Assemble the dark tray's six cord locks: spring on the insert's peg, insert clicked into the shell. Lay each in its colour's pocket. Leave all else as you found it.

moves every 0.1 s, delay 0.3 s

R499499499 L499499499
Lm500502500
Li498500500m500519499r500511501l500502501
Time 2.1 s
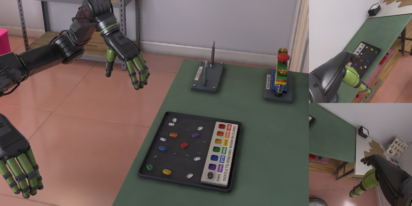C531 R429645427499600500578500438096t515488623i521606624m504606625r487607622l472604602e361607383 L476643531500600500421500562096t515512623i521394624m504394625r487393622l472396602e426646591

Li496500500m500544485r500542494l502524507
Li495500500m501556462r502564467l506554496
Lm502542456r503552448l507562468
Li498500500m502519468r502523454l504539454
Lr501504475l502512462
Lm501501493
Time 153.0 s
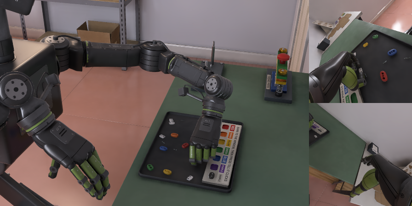C531 R461643420500600500594500466096t515488623i521606624m504606625r487607622l472604602e385627384 L531694501499600497540504592010t517471606i518435608m506457574r490459566l479461559e498648581

hold
hold
Li500505500
Lt500501499i500502499
Lt501498498i501504498m500500497r500500497l500500498
Lt501496498i501505498l501500497
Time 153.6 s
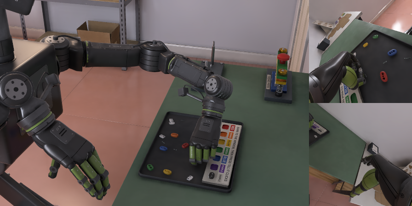C531 R461643420500600500594500466096t515488623i521606624m504606625r487607622l472604602e385627384 L531694501499600497540504592005t517467607i518439608m506457574r490459566l479461559e498648581

Lm500500497r500500497
Lt500497501i500503501m500500503r500500502l500500502
Li500503502
Lt499498501i500503501r500500503
Lt500497500i501504500
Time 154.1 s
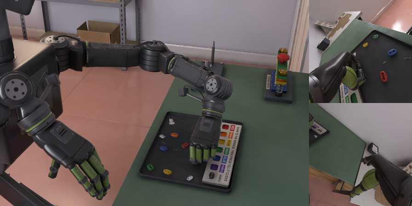C531 R461643420500600500594500466096t515488623i521606624m504606625r487607622l472604602e385627384 L531694501499600497540504592000t518464605i519445607m506457571r490460563l479461557e498648581

Lt500496500i500503500
Lt500496500
Lt500496500
Lt500500499i500501499
Lt501497498i501504498m500500498r500500498l501500499
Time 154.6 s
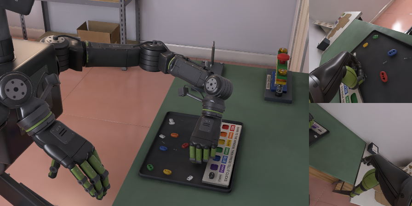C531 R461643420500600500594500466096t515488623i521606624m504606625r487607622l472604602e385627384 L531694501499600497540504592000t517460607i519448608m506457574r490460566l478461560e498648581

Lt501496497i501505497m500500497r500500497l501500497
Lm500500497
L500498501m500500497r500500497
L500497501m500500497r500500497l501500498
L500493500m500500497l501500498
L500489500r500500498l500500498
L512489497t500498499i500501499
L530491493t500504501i499494500m500500502r500500502l500500502
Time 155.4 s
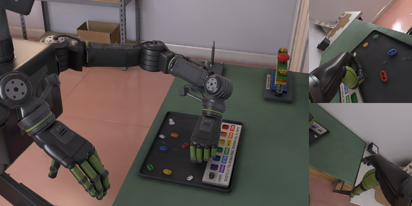C531 R461643420500600500594500466096t515488623i521606624m504606625r487607622l472604602e385627384 L531693501499600497540504592000t518460606i519450607m507457569r490460562l479461556e498648581

L528494493501500500500t500509501i498487501m500500505r500500504l500500504
L513497497t500511502i498487501r500500504
Lt500508501r500499503
Lt500504500m499500502r500500502l500500502
Lt500501499
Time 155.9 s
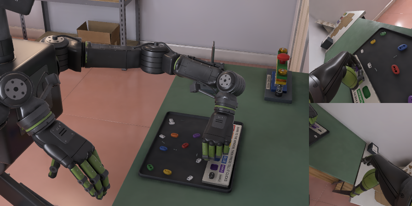C531 R461643420500600500594500466096t515488623i521606624m504606625r487607622l472604602e385627384 L541689498498600497540503592001t517466607i518441608m507457571r490460563l479461557e500646570

hold
hold
L481504504500504500500
L465508507499508500500e496505529
L473508506499506500500e497505520
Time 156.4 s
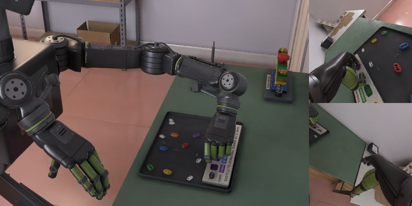C531 R461643420500600500594500466096t515488623i521606624m504606625r487607622l472604602e385627384 L541689498499600497540503592010t517471607i517435608m506457574r490460566l478461560e500646570

L490505503
L498504500
L500503500
L499503501
L499502501
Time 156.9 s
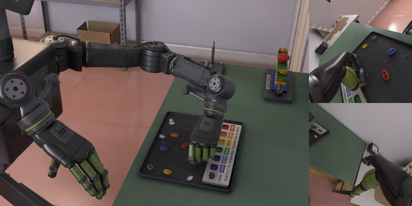C531 R461643420500600500594500466096t515488623i521606624m504606625r487607622l472604602e385627384 L531693500499600497547503588010t517471607i517435608m506457574r490460566l478461560e499648578

hold
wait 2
Lt500495500i501506500
hold
hold
Lt500499500i500503499
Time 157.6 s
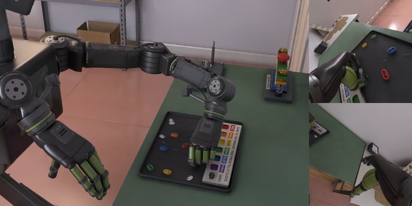C531 R461643420500600500594500466096t515488623i521606624m504606625r487607622l472604602e385627384 L531694500498600497547504588010t517471607i517435608m506457574r490460566l478461560e499649577

Lt500500499i500503498m500500499l500500499
Lt501498498i501505497m501500497r500500497l500500497
Lt501497497i501505497l501500497
Lt501495497i501506498m500500497r500500497
Lm500500497r500500497l501499498
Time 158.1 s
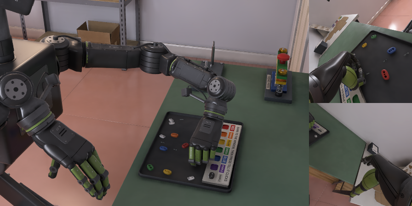C531 R461643420500600500594500466096t515488623i521606624m504606625r487607622l472604602e385627384 L531694500498600497547504588005t517469607i518440608m506457574r490460566l478461559e499649577

Lm500500497r500500497l501500498
Lt499496498m500500497l500500498
Lm500500497r500500497l500500498
hold
Lm500500497r500499497l500499498
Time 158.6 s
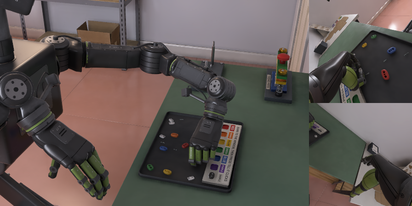C531 R461643420500600500594500466096t515488623i521606624m504606625r487607622l472604602e385627384 L531694500498600497547504588005t518468607i518440609m507457569r490460561l479460555e499649577

hold
hold
Lm500499498r499499499l500499498
hold
hold
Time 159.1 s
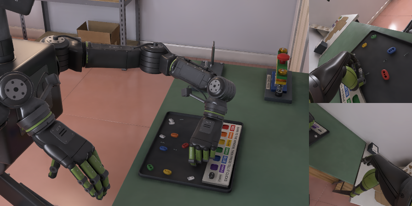C531 R461643420500600500594500466096t515488623i521606624m504606625r487607622l472604602e385627384 L531694500498600497547504588005t518468607i518440609m506457565r491459557l479459553e499649577

Li501506497m500499499r500499499
hold
hold
hold
hold
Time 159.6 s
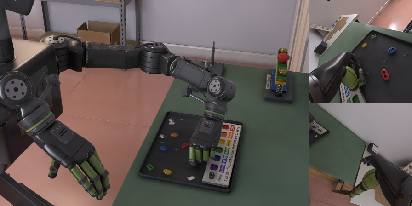C531 R461643420500600500594500466096t515488623i521606624m504606625r487607622l472604602e385627384 L531694500498600497547504588006t518468607i518440609m506455563r490458556l478458551e499649577

L500498501
L500496501
L499492501
L499489502
L504488510500498500500
L509490519500494500500
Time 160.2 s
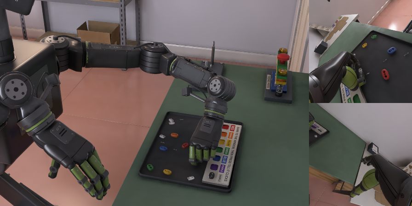C531 R461643420500600500594500466096t515488623i521606624m504606625r487607622l472604602e385627384 L531693500498600497547504588006t518468607i518440609m506455562r490458556l478458551e499648577

L515494532500491500500
L518498541500489500500e493497528
L516503537500490500500
L512505525500493500500
L506504513500496500500
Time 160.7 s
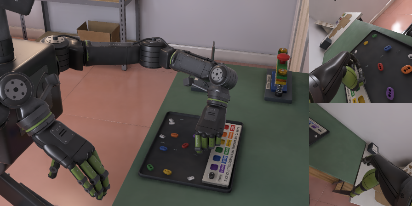C531 R461643420500600500594500466096t515488623i521606624m504606625r487607622l472604602e384626384 L537689512499600497536503593006t518468607i518440609m506455562r490458556l478458551e497646586

hold
hold
hold
hold
hold
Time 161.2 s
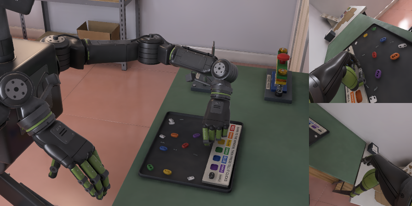C531 R461643421500600500594500466096t515488623i521606624m504606625r487607622l472604602e384626384 L541691519499600497529503596006t518468607i518440609m506455562r490458556l478458551e496647591

L499499500
hold
L499499500
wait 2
L500502500
L500505500
L501505500
L501504500
L501502500
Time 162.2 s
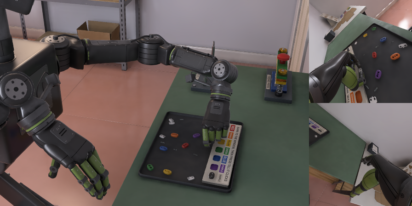C531 R461643421500600500594500466096t515488623i521606624m504606625r487607622l472604602e384626384 L541692519499600497529503596006t518468607i518440609m506455562r490458556l478458551e496647590

L501501500
L501500500
L500500500
hold
hold
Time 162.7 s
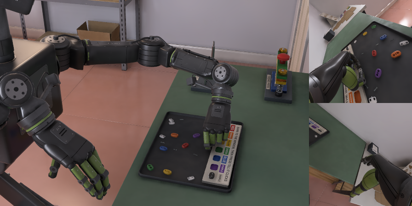C531 R461643421500600500594500466096t515488623i521606624m504606625r487607622l472604602e384626384 L542694518499600497529503596006t518468607i518440609m506455562r490458556l478458551e496648589

hold
Lt500498499i501503499
Lt499500500i500501500
Lt500502500i500498500
Lt500504501i499496500
Lt500503500i499495500m500500501
Lt500501499i499497499m500501505r500502503l501502503
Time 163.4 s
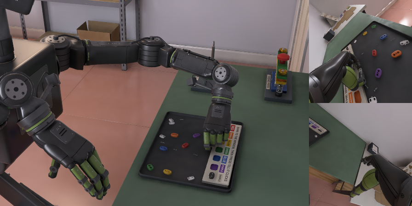C531 R461643421500600500594500466096t515488623i521606624m504606625r487607622l472604602e384626384 L542694518499600497529503596006t517469607i518440609m506455562r490458556l478458551e496648589

Lt500499499i500499499m500501506r500502506l500502505
Lm500500506r500501505l500501504
Lm500500506r500500503l500501502
Lm500500505r500500502l500500502
Lm500501504r500500502
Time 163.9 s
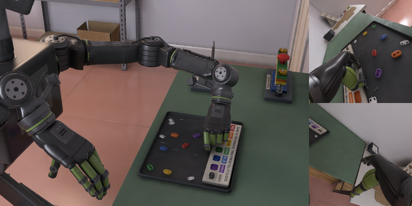C531 R461643421500600500594500466096t515488623i521606624m504606625r487607622l472604602e384626384 L542694518499600497529503596010t517471606i517435608m506456568r490460561l478460555e496648589

Lm500500502r500500502l501500502
Lr500500502l501500502
L500498501m500500501r500500502
L500497501i500501500r500500502l500500502
L499494500
L499491500
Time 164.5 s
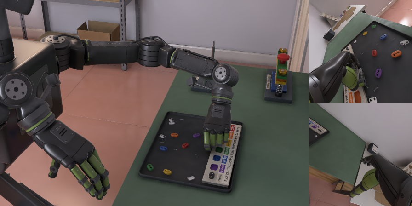C531 R461643421500600500594500466096t515488623i521606624m504606625r487607622l472604602e384626384 L542694518499600497529503596009t517470606i517435608m506456574r490460564l479461558e496648589

L499489505500498500500
L500491513500494500500
L501494524500488500500t500495500i501505500
L502497534500482500500e485494536
L501500536500482500500i500505500e483495536
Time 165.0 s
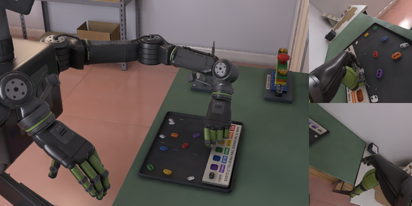C531 R461643420500600500594500466096t515488623i521606624m504606625r487607622l472604602e384626384 L542690520499600497525503597009t517470606i518436608m507457574r490460566l478461559e495647592

L501503529499486500500i500504500
L501504517499491500500t500499500
Lt500502500i500501500
L499499501t501499499i501504498m500500499l500500499
Lt500497500i500501500m499500500l501500500
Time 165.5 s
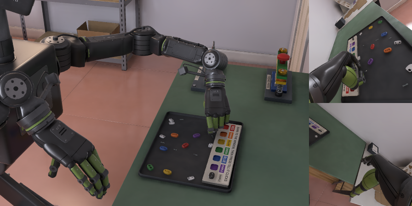C531 R461643421500600500594500466096t515488623i521606624m504606625r487607622l472604602e385627384 L543691535500600496499504600001t517465606i518443608m507457574r490460566l478461559e488646607

Lt500498499i500503499
Lt500498500i500499500m500500501l500500501
Li500499500
hold
hold
L494501498
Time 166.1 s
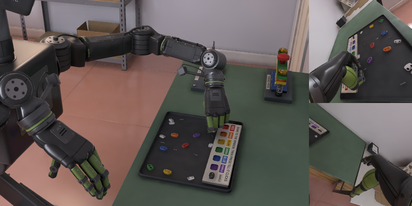C531 R461643421500600500594500466096t515488623i521606624m504606625r487607622l472604602e385627384 L543691536500600496498504600000t518463606i519444608m506457574r490460566l478461560e488646608

L489504497500501500500
L491506498
L496505499
L499503500
L499502500
hold
